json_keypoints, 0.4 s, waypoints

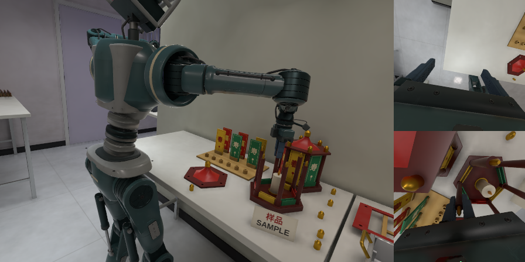R 487 -398 159, 0 -1 -100, -71 -71 0, 15. L 377 389 381, 1 -1 -100, 0 -100 1, 110. Base. Camera -366 -702 463, 71 65 -27, 70 -71 9
{"right": {"points": [486.9, -396.6, 278.8, 499.5, -385.4, 158.7, 474.9, -410.0, 158.9]}, "left": {"points": [375.9, 390.0, 500.7, 377.4, 323.8, 381.4, 377.4, 453.8, 380.1]}, "base": [0.0, 0.0, 0.000]}

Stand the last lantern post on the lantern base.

{"right": {"points": [486.1, -398.5, 260.0, 493.4, -392.0, 140.0, 479.2, -406.1, 140.0]}, "left": {"points": [377.5, 389.1, 500.4, 378.7, 322.9, 381.0, 378.7, 452.9, 379.8]}}
